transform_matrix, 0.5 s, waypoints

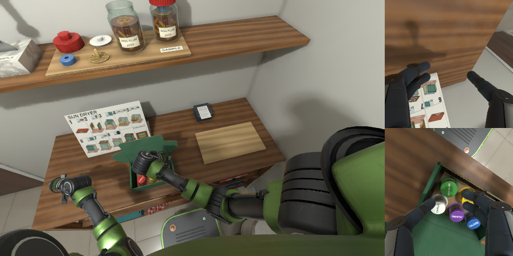R 409 67 128, -1 2 -100, -59 81 2, 48, tips 0 -33 145, 12 32 146, -12 32 146. L 462 543 139, 45 35 -82, -2 92 38, 66, tips 0 42 145, 12 -41 147, -12 -41 147. Base. Camera 102 -16 939, 54 -14 -83, -25 -97 0
right matrix: -0.806 -0.592 -0.006 0.409 -0.592 0.806 0.021 0.067 -0.008 0.021 -1.000 0.128; gripper: 0.048; thumb: 0.000 -0.033 0.145; index: 0.012 0.032 0.146; middle: -0.012 0.032 0.146
left matrix: -0.893 -0.020 0.450 0.462 0.156 0.924 0.349 0.543 -0.423 0.382 -0.822 0.139; gripper: 0.066; thumb: 0.000 0.042 0.145; index: 0.012 -0.041 0.147; middle: -0.012 -0.041 0.147
base: 0.000 0.000 0.000

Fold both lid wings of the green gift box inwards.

right matrix: -0.806 -0.592 -0.007 0.409 -0.592 0.806 0.024 0.064 -0.008 0.024 -1.000 0.128; gripper: 0.049
left matrix: -0.893 -0.020 0.449 0.462 0.157 0.923 0.352 0.540 -0.422 0.384 -0.821 0.140; gripper: 0.067
base: -0.015 0.044 0.070
